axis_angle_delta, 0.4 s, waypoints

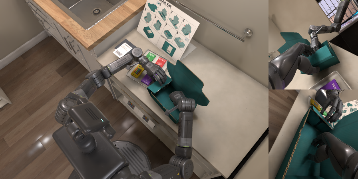R 541 -21 799, 12 -7 -99, 30 95 -3, 36, tips 15 21 125, 21 71 125, 4 73 126, -13 73 121, -28 75 109. L 548 132 854, -2 -70 -72, 1 72 -70, 56, tips 15 -12 125, 22 -82 126, 4 -82 125, -12 -83 121, -28 -84 109. Base. Camera 100 -290 1979, 24 39 -89, 74 -66 -9

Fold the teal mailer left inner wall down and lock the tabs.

right position: -0.1 -0.3 -1.2; rotation: -0.91 0.42 -0.04 1.6; gripper: 4.2; index: 0.1 1.1 0.2; middle: 0.0 0.0 0.0; ring: 0.0 -0.1 0.0; little: 0.0 0.0 0.0
left position: -0.1 -3.6 0.0; rotation: 1.00 -0.02 -0.01 24.7; gripper: 5.5; thumb: 0.0 0.0 0.0; index: 0.0 0.0 0.0; little: 0.0 0.0 0.0
base: 0.0 0.0 0.0
